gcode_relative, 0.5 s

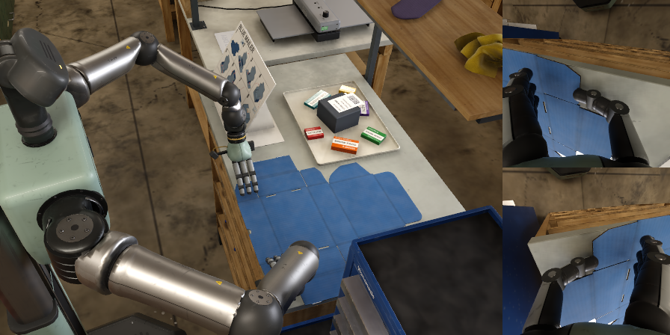R 523 -226 3, 4 35 -94, 11 93 35, 58, tips 0 8 132, 23 84 142, 0 84 142, -23 84 142. L 571 194 4, -4 -35 -94, 10 93 -35, 57, tips 0 -10 132, 23 -84 142, 0 -84 142, -23 -84 142. Base. Camera 157 -859 1225, 27 64 -72, 92 -40 -1

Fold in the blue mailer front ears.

T1 G91 G1 X0.4 Y6.3 Z0.9 A0.0 B0.0 C0.0 S62.8
T1 M100 (thumb) 0.0 -1.0 -3.4
T2 G91 G1 X-1.0 Y-6.3 Z0.3 A0.0 B0.0 C0.0 S63.5
T2 M100 (thumb) 0.0 3.2 -2.7
